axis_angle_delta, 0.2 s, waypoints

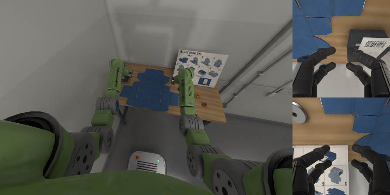R 728 -179 994, 54 -4 -84, 6 100 0, 43, tips 18 -30 146, 18 29 146, -18 29 146, -18 -29 146. L 757 277 995, 54 -4 -84, 6 100 -1, 22, tips 18 19 147, 18 -19 147, -18 -19 146, -18 19 146. Base. Head 8 56. Camera 106 11 1631, 55 8 -83, 14 -99 0

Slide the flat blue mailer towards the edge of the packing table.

right position: -0.1 0.0 -2.5; rotation: -0.99 -0.12 0.05 0.1; gripper: 4.4; thumb: 0.0 -0.1 0.0; index: 0.0 0.0 0.0; middle: 0.0 0.0 0.0; ring: 0.0 0.0 0.0
left position: 0.0 0.0 -2.5; gripper: 2.2; thumb: 0.0 0.0 0.0; index: 0.0 0.1 -0.1; middle: 0.0 0.0 0.0; ring: 0.0 0.0 0.0
base: 0.0 0.0 0.0
